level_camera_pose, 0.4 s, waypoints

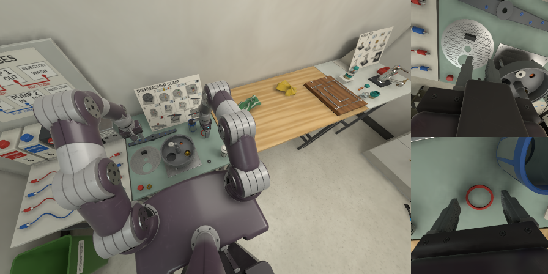R -5 813 522, -1 100 0, -40 0 92, 78. L -371 668 376, 0 100 -1, 89 0 45, 27. Base. Camera 1689, 0 86 50, 100 0 0
R499703380499600500460500592078 L407667344500600499589500545027 B500500500

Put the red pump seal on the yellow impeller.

R499707381499600500460500592078
